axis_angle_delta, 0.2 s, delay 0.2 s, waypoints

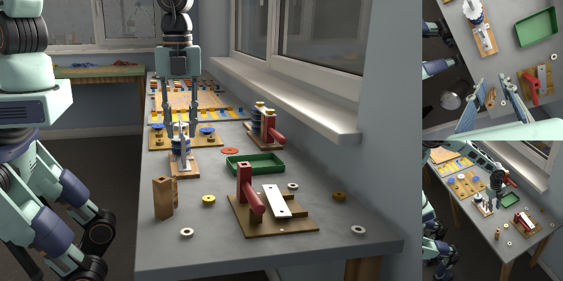R 418 -232 152, 0 0 -100, 100 -8 0, 36. Base. Camera 366 -1000 384, 15 93 -33, 99 -16 -1

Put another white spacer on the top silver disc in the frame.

position: -0.7 -10.0 -1.6; rotation: -0.66 -0.09 -0.75 0.3
base: 0.0 0.0 0.0
